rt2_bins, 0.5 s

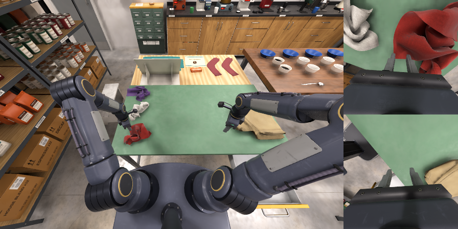R 371 -322 1001, 0 0 -100, 88 -47 0, 50. L 462 319 825, -3 -1 -100, -90 -44 3, 30. Base. Head 0 55. Camera 45 0 1591, 57 0 -82, 0 -100 0

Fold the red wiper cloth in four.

0 128 128 128 128 128 128 140 128 129 121 128 128 129 185 128 128 128 128 128
